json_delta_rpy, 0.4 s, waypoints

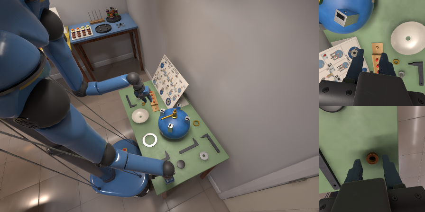R 336 -352 35, 0 1 -100, 0 -100 -1, 42. L 412 112 249, 28 -9 -96, -84 45 -29, 33. Base. Camera 257 -518 1046, 21 56 -80, 92 -40 -4

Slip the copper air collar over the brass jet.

{"right": {"position": {"x": 0.0, "y": -1.0, "z": -19.9}}, "left": {"position": {"x": 0.1, "y": -0.1, "z": 0.0}}}
